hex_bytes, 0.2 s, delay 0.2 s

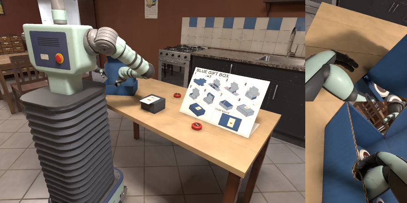R -262 525 1381, 4 100 9, -66 -4 75, 49, tips 14 8 105, 17 70 105, 3 69 106. L -385 458 1512, 57 52 -64, -48 -42 -77, 64, tips 13 -1 105, 18 -78 105, 3 -78 105. Base. Camera 545, 0 41 91, 100 -1 0

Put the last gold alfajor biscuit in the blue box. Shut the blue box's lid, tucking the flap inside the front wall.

8038047FF8008008009298008008008008008008008008007FD8027FD80080080032F800800800800800800800800800800800800
